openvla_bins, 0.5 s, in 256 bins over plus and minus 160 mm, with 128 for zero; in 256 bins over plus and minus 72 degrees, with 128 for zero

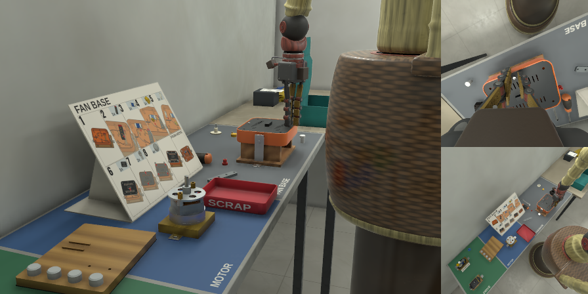R 217 -85 1380, 0 96 27, -66 20 -73, 16. Base. Camera 414, 0 -96 -27

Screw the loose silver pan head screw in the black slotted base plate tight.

128 127 131 128 30 100 30 128 128 128
